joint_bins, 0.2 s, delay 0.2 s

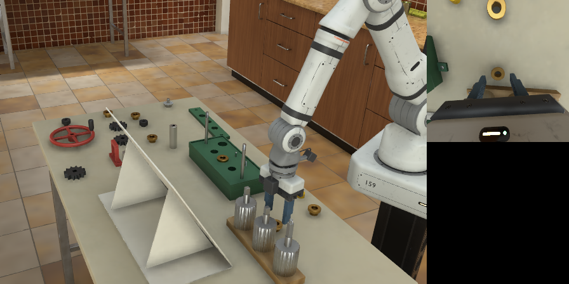R joints 25 31 127 0 22 -12, 433 -175 53, 0 0 -100, 23 97 0, 53. Torso joints 510. Base. Camera 1324 315 776, -69 -55 -47, -64 77 4

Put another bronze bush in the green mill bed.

128 132 127 128 125 128 124 128 128 128 128
